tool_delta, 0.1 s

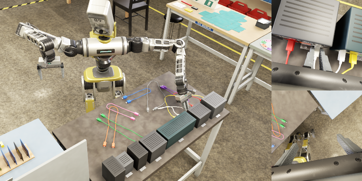R -412 952 1196, 0 100 0, -98 0 -21, 110. L 439 1226 1265, 32 87 -36, -75 0 -66, 15. Base. Camera 1289, 5 65 76, 100 -8 0

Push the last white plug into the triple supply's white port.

R501499500500500500500 L510500506500502500486 B500500500
